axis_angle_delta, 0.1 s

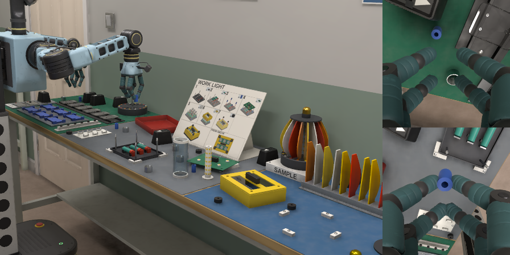R 286 -513 210, 0 0 -100, -94 -34 0, 9, tips 19 -14 130, 19 11 130, -19 5 130, -19 -6 130. L 493 379 97, 0 0 -100, -94 -34 0, 20, tips 18 18 131, 19 -18 131, -19 -18 131, -19 18 131. Base. Camera -776 -2142 604, 62 74 -26, 77 -64 2

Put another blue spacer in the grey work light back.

right position: -0.1 -0.3 -7.1; rotation: 0.02 -0.06 1.00 0.5; gripper: 0.0; thumb: 0.0 1.4 -0.6; index: 0.0 -2.2 -1.2; middle: 0.0 -2.0 -1.2; ring: 0.0 2.0 -1.2
left position: 1.8 0.4 -3.0; rotation: -0.04 -0.05 -1.00 7.0; thumb: 0.0 0.0 0.0; index: 0.0 0.0 0.0; middle: 0.0 0.1 0.0; ring: 0.0 0.0 0.0
base: 0.0 0.0 0.0
